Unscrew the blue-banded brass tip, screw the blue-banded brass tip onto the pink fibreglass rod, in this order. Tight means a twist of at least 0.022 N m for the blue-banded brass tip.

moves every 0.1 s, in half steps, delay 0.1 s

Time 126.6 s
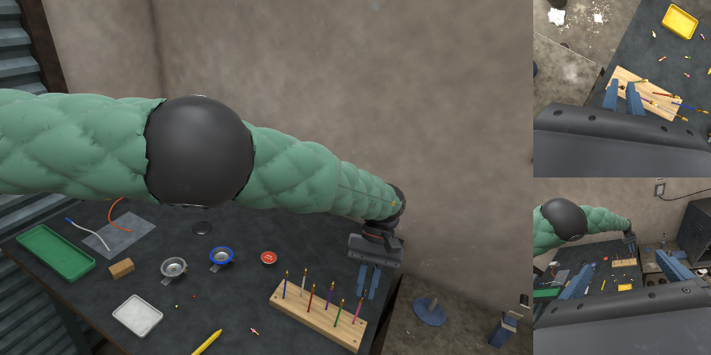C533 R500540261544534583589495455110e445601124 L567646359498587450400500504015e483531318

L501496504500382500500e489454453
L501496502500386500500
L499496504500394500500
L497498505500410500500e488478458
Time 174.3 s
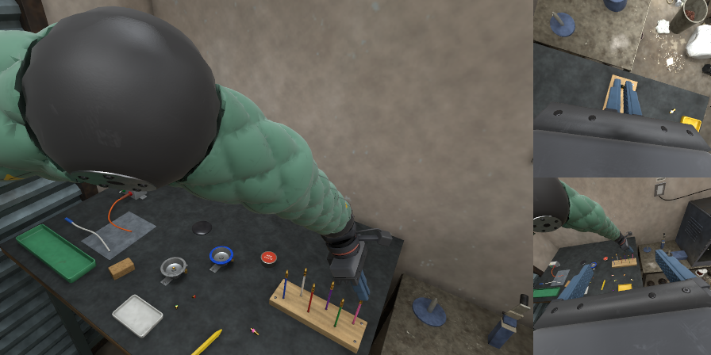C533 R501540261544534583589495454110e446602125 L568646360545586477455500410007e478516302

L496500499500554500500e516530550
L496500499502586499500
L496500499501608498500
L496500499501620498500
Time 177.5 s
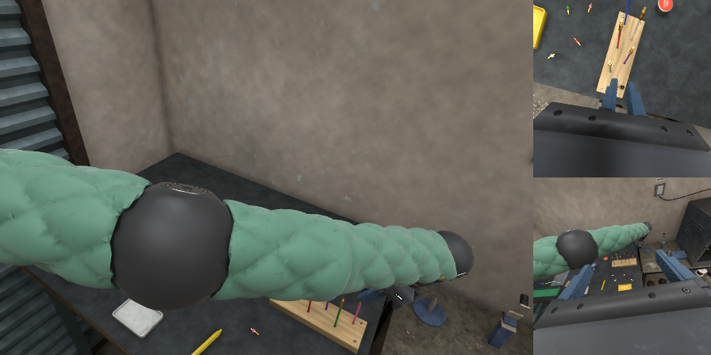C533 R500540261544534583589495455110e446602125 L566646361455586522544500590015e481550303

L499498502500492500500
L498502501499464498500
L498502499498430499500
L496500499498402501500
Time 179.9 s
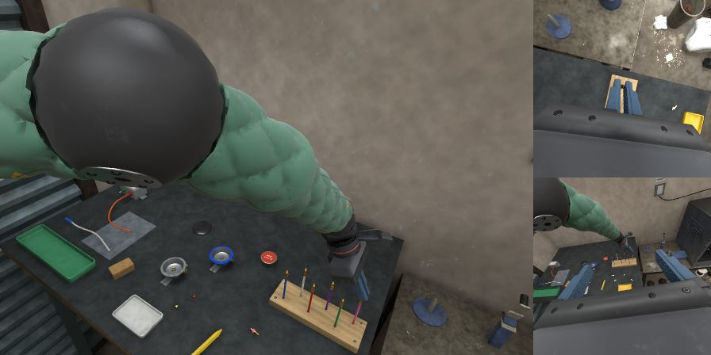C533 R501540261544534583589495455110e446602125 L568647360539587469439499421007e479518308

L496498499501614498500e522568577
L496498499501622498500
L496498501501622496500e517610553
L496500499499622496500
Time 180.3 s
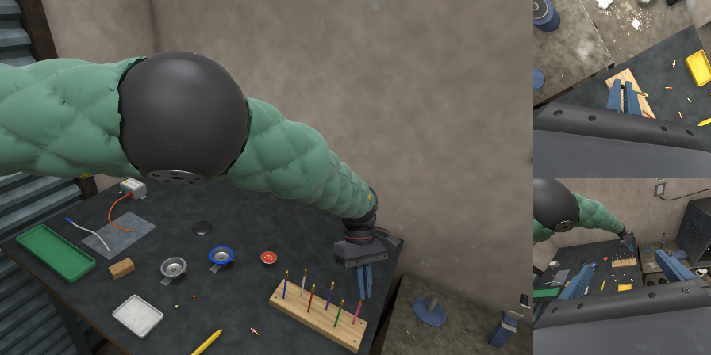C533 R501540261544534583589495454110e446602124 L567647360503587450400498491007e483531319

L496500499501622496500
L494500502499624496500
L494500502499624496500
L494500502497624497500
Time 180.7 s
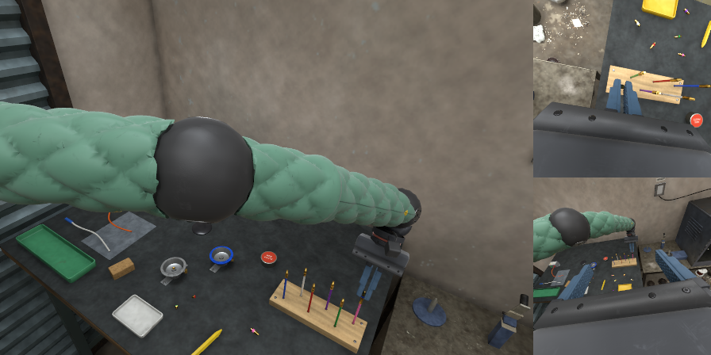C533 R501540261544534583589495454110e446601124 L567647360463586465430499571007e484547323

L494500502498620499500
L495500504498618499500
L497500503498610499500
L497500503498588501500e491516459
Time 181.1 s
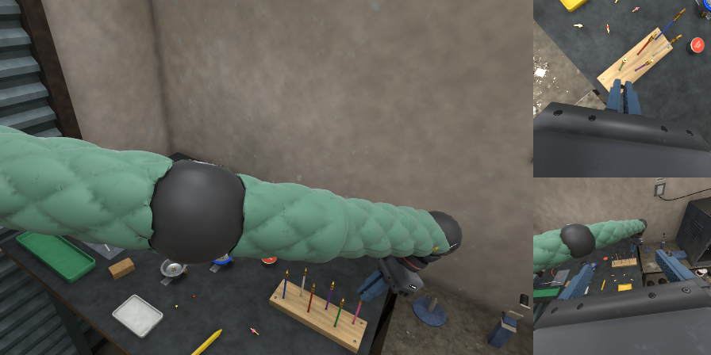C533 R500540261544534583589495454110e446601125 L566647360450587505508499600007e482552311

L497500503498564501510
L497500503498534501508
L496498501
hold
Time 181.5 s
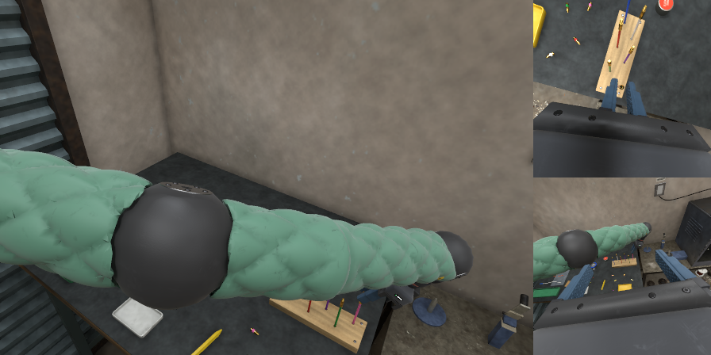C533 R501540261544534583589495455110e446602125 L566647361456587523545499589015e481550304

L496496499498490501500
L495496497498464501500
L494496500500434500500
L494498502500408500500
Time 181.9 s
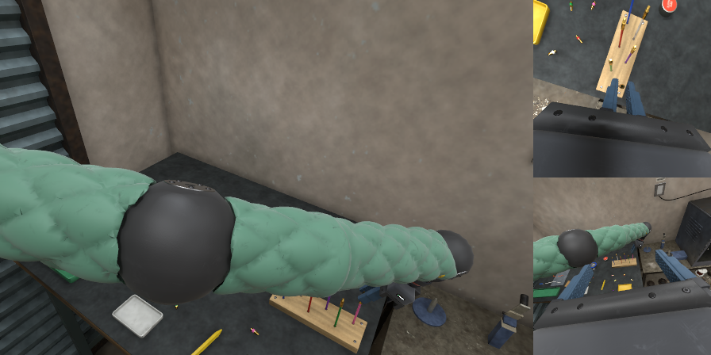C533 R500540260544534583589495454110e446602125 L566647360452587515529500596015e482552311

L496498501498392501500
L498496501498386499500
L497494497499386498500
L496492495500386500500e505472540
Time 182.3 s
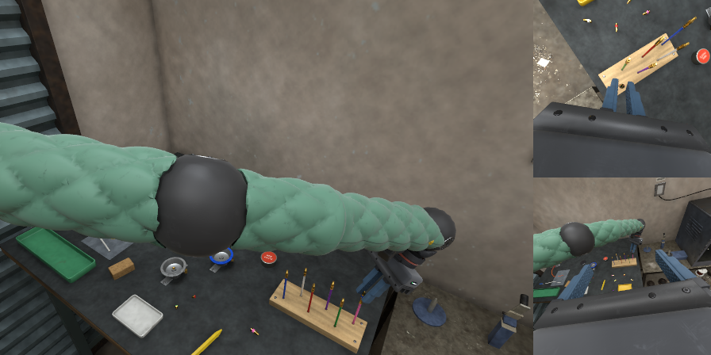C533 R501540261544534583589495454110e446602125 L567647360456587478456500590015e484548322

L499492496498384501500e503466524
L502494499498390499500e500462508
L501500502498402501500
L501496502500420500500
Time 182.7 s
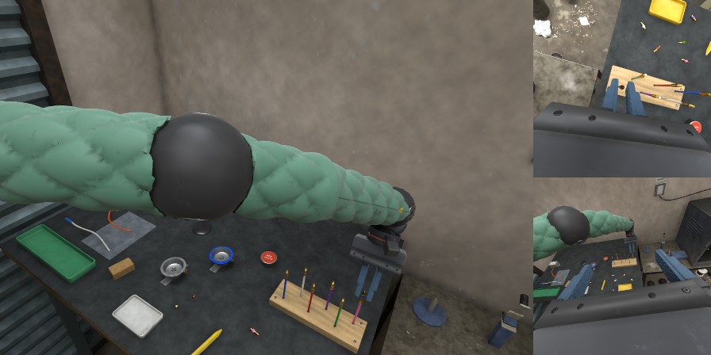C533 R500540261544534583589495454110e446601124 L567647359486587452404500529015e483535320

L499500502500442500485
L499496502500472500500
L497496503500490500500
hold
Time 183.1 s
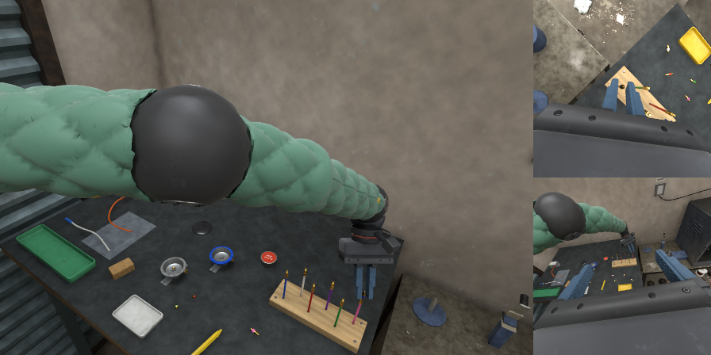C533 R500540261544534583589495455110e446602125 L567647360503586450400500494007e483531317

hold
hold
L496498501500510500500
L496498501500538500500
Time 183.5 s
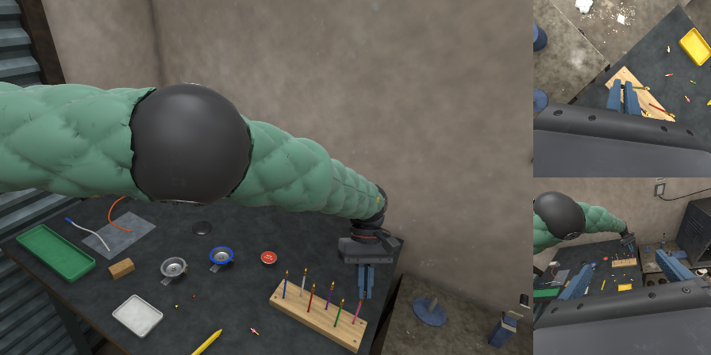C533 R501540261544534583589495455110e446601125 L567647360503586450400500495007e483532317

L496498501500568500500
L494498502500592500500
L494498502499606498500
L494498502499610496500
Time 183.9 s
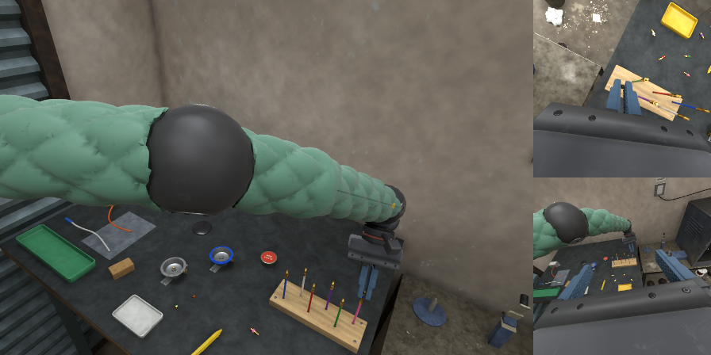C533 R501540261544534583589495454110e446601124 L567647360476586456411499546007e484542323

L494498502499612496500
L494498502499612496500
L495498504499614498500
L497498503498610499500e494542477
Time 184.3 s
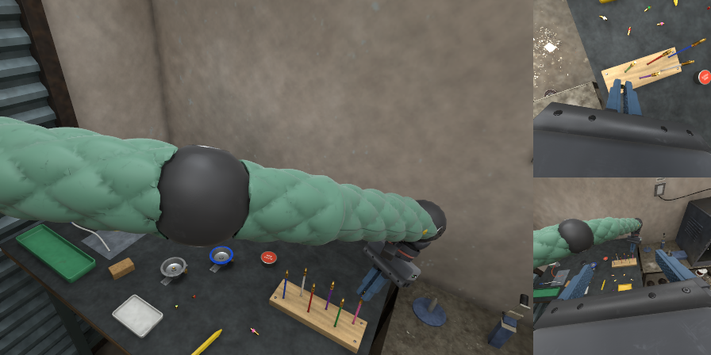C533 R501540261544534583589495454110e446601124 L566647360452587487472499596007e483552318

L497498503498602501500
L497498503498582501500
L497498503498560501500
L497498503498530501500
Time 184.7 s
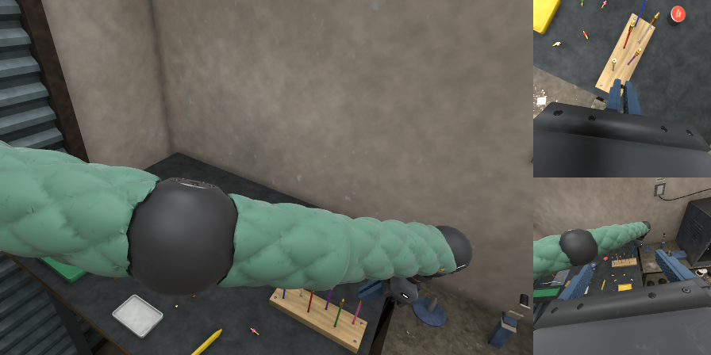C533 R500540260544534583589495455110e446602125 L566647361454587520538499593007e481551305

hold
hold
hold
L496496501
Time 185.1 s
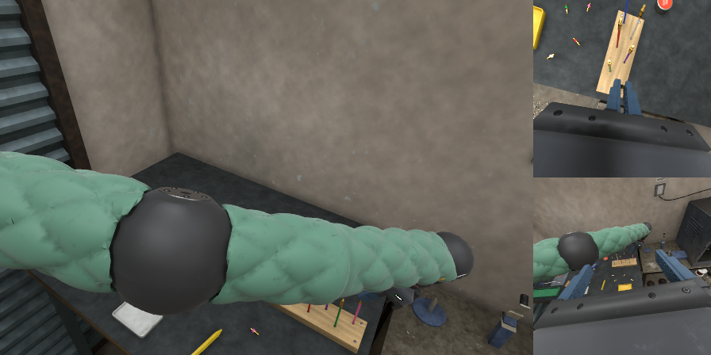C533 R501540261544534583589495455110e446602125 L566647361455587523545500589007e481551303

hold
hold
hold
L496496501500500500510
L496496501500500500508
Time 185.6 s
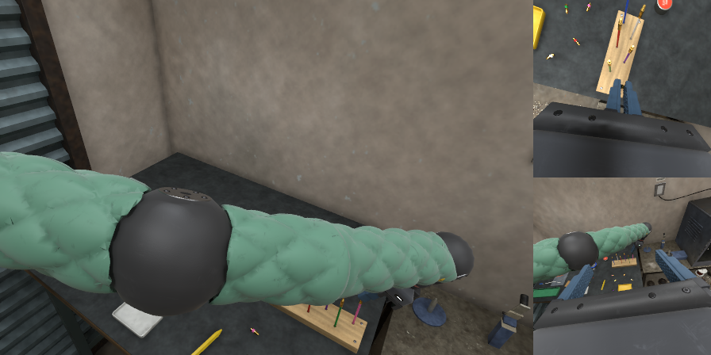C533 R501540261544534583589495454110e446602125 L566647361455587523545500589007e480551303

hold
hold
L496498501498496501500
L496498501498470499500
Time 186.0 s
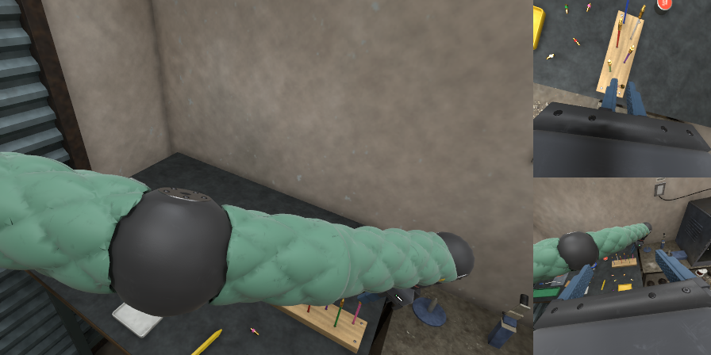C533 R500540261544534583589495454110e446602125 L566647361455586523545500589017e481551304

L496500501499438498500
L496498501500410500500
L496498499498396501500
L496496499498388501500
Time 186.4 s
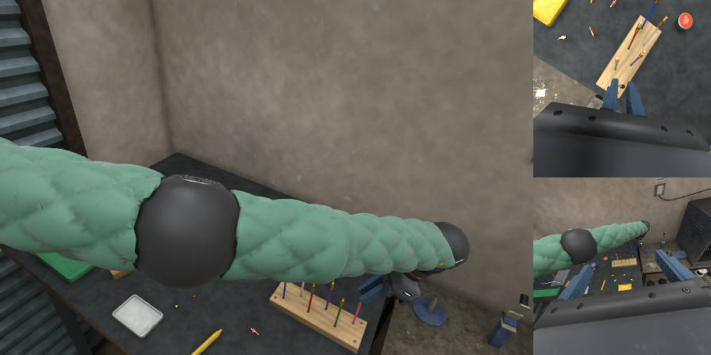C533 R501540261544534583589495454110e446602125 L566647361450587500499499600015e483553317

L497494497498384499500
L499494496499386498500e504474545
L499494496500388500500
L499494498498388501500
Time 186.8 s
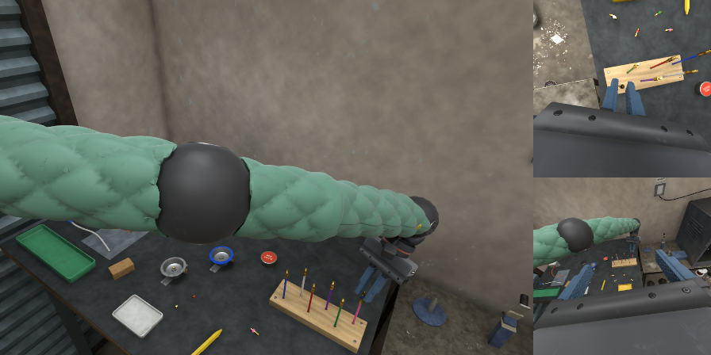C533 R500540261544534583589495454110e445601124 L567647360467587464426500567015e484543322

L500498500498396501500
L501498502500414500500
L499498502500434500494
L499496502499466498500
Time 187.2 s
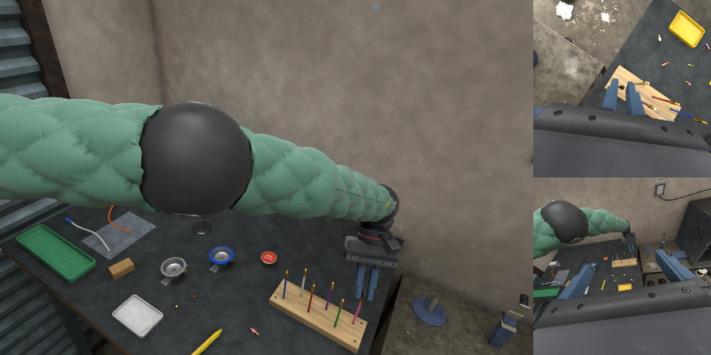C533 R500540261544534583589495455110e446602125 L567647359498587450400500504015e483533317

L497498503500488500496
L497498503500500500497
hold
hold
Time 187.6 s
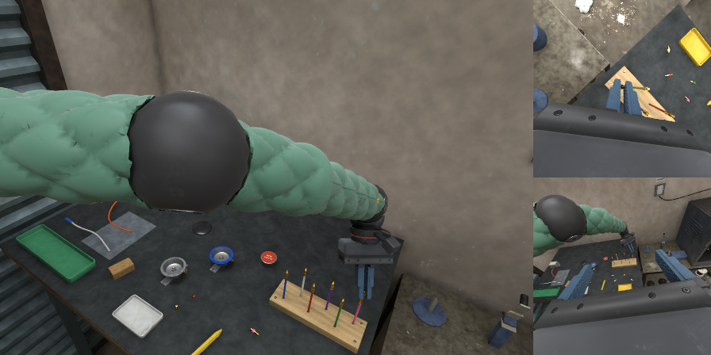C533 R501540261544534583589495454110e446602125 L567647360503586450400500494007e483533316

L496498501500506500500
L496498501500532500500
L496498501500564500500
L494498502502592499500
